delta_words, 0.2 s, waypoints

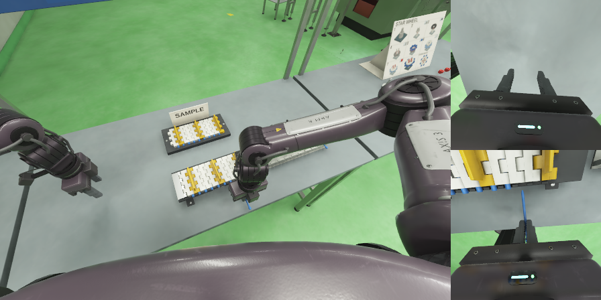R 70 610 217, 0 100 0, 93 0 37, 3. L -422 555 232, 0 100 0, -40 0 92, 50. Base. Camera 666, 0 83 56, 100 0 0

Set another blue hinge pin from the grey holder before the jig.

R right 2 away 1 close 3 L right 0 tipaway 0 B500500500
